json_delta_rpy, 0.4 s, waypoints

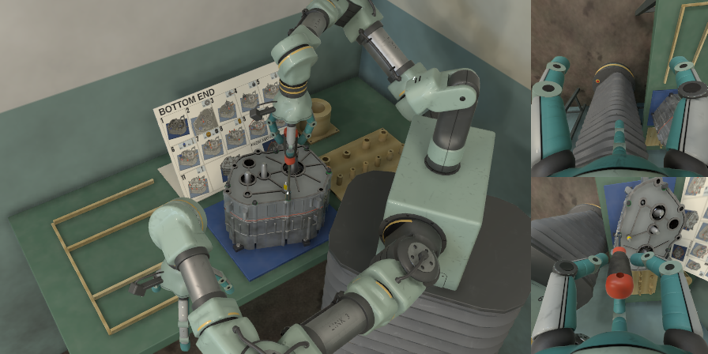R 360 -77 372, 0 0 -100, 30 -95 0, 38, tips 0 -27 147, 23 13 147, -23 13 147. L 409 369 312, 0 0 -100, 98 -19 0, 142, tips 0 82 146, 71 -41 147, -71 -41 147. Base. Camera 53 927 1295, 24 -67 -70, -94 -35 0

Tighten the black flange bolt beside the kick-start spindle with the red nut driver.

{"right": {"position": {"x": 0.3, "y": 0.3, "z": -0.1}, "rotation": {"roll": 0.0, "pitch": 0.1, "yaw": 67.8}, "thumb": {"thumb_x": 0.0, "thumb_y": -0.1, "thumb_z": 0.0}, "index": {"index_x": -0.7, "index_y": 0.2, "index_z": -0.1}, "middle": {"middle_x": 0.0, "middle_y": -0.1, "middle_z": -0.1}}, "left": {"thumb": {"thumb_x": 0.0, "thumb_y": 0.0, "thumb_z": 0.4}, "index": {"index_x": -0.1, "index_y": 0.0, "index_z": 0.0}, "middle": {"middle_x": 0.3, "middle_y": 0.5, "middle_z": -0.1}}, "base": {"forward": 0.0, "left": -0.1, "turn_left": 0.0}}
